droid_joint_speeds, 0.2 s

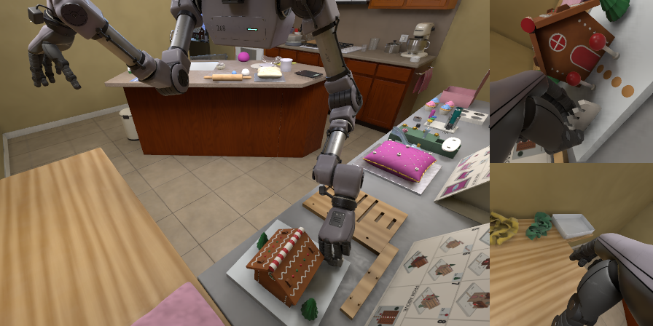R joints 43 -15 94 -54 -115 53, 550 -274 458, 9 2 -100, 23 -97 0, 96, tips 15 -12 123, 26 105 124, 5 106 125, -16 106 122, -40 102 103. L joints -15 26 86 18 -28 -18, 401 483 42, 15 33 -93, -96 28 -5, 16, tips 15 -31 125, 22 -63 125, 5 -62 125, -11 -40 66, -27 -37 59. Torso joints 681. Base. Camera 855 456 630, -71 -40 -57, -48 88 -1

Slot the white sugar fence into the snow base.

[0.00, 0.00, 0.00, 0.00, 0.00, 0.00, 0.00, 0.000, 0.000, 0.000, 0.000, 0.000, 0.000, 0.000, 0.000, 0.000, 0.000, 0.000, 0.000, 0.000, 0.000, 0.000, -0.10, 0.11, 0.26, -0.05, -0.15, 0.19, 0.83, 0.000, 0.000, 0.000, 0.000, 0.000, 0.000, 0.000, 0.000, 0.000, 0.000, 0.000, 0.000, 0.000, 0.000, 0.000, 0.000, 0.000, 0.000, 0.00]
